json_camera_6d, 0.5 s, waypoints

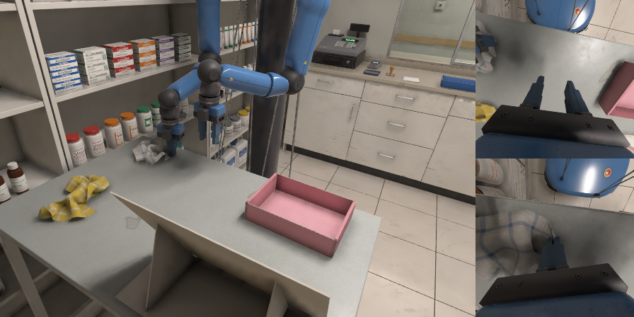R -262 -24 1232, -4 87 50, 97 15 -17, 2. L -97 -71 1050, -5 87 50, 86 29 -42, 42. Base. Camera 1439, 4 -87 -50
{"right": {"position": [-0.262, -0.024, 1.232], "rotation": [0.223, -0.477, 0.850, 0.974, 0.147, -0.173], "gripper": 0.002}, "left": {"position": [-0.097, -0.071, 1.050], "rotation": [0.504, -0.408, 0.761, 0.862, 0.287, -0.418], "gripper": 0.042}, "base": [0.000, 0.000, 0.000]}

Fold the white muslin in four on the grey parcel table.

{"right": {"position": [-0.261, -0.067, 1.208], "rotation": [0.054, -0.496, 0.867, 0.998, 0.065, -0.024], "gripper": 0.000}, "left": {"position": [-0.081, -0.079, 1.033], "rotation": [0.627, -0.238, 0.742, 0.759, 0.401, -0.513], "gripper": 0.045}, "base": [0.000, 0.000, 0.000]}
